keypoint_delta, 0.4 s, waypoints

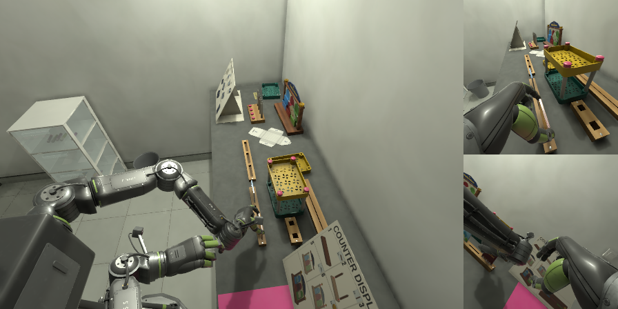R -111 641 273, 51 84 19, 78 -55 29, 39, tips 15 20 124, 23 74 125, 7 74 125, -10 40 66, -21 39 59. L 39 822 468, 54 83 13, 13 7 -99, 47, tips 15 -5 124, 15 -88 125, 6 -45 65, -10 -42 57, -22 -41 52. Base. Camera 925, -6 69 72, 100 8 0

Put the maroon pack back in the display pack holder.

R500500500497503499504498501t500500500m500500500r500500499l500500499 L499508500497499513501501484t500492500i500507500m500500500r500501501l501501501 B500500500
